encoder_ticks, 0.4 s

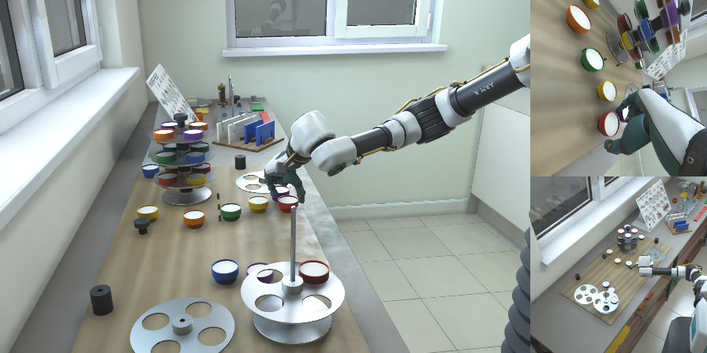R joints -3 55 97 14 -96 67, 326 -616 55, -35 -12 -93, 35 -94 0, 42, tips 15 7 125, 15 85 126, 6 44 74, -10 40 66, -22 39 59. Torso joints 316. Base. Camera 912 237 504, -49 -79 -36, -85 53 -1
2013,2678,3151,2204,958,2809,42,15,7,125,15,85,126,6,44,74,-10,40,66,-22,39,59,316,0,0,2048

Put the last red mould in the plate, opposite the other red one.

2024,2647,3126,2167,969,2789,34,15,12,125,15,77,126,6,44,74,-10,40,66,-22,39,59,316,0,0,2048
